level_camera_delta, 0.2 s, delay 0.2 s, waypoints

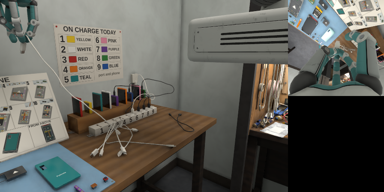R -354 -42 582, 0 100 0, 78 0 62, 0, tips 0 2 140, 48 -16 147, 5 9 146, -5 11 148, -10 -1 147. Base. Camera 354, 0 23 97, 100 1 0

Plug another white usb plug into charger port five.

R500500500500500500502t500515487i500500500m490487490r506485491l515502491 B500500500
